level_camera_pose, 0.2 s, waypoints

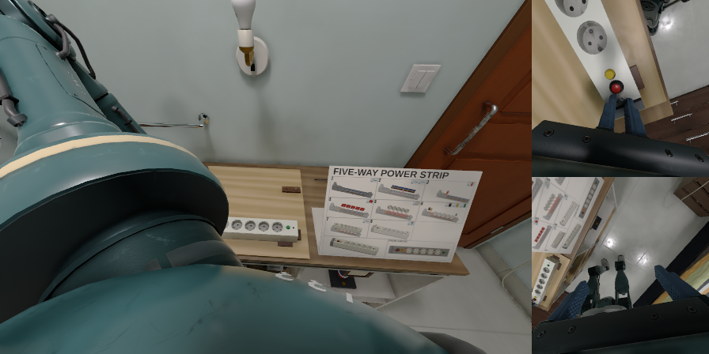R 381 165 4, 0 100 0, 68 0 -73, 110. L -243 527 330, 0 100 0, -66 0 -75, 15. Base. Head 47 45. Camera 602, 0 70 71, 100 0 0
R595541251500600500568500427110 L439632332500600500434500425015 B500500500 E500500

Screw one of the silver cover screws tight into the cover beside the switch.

L439632332500600500481500402023
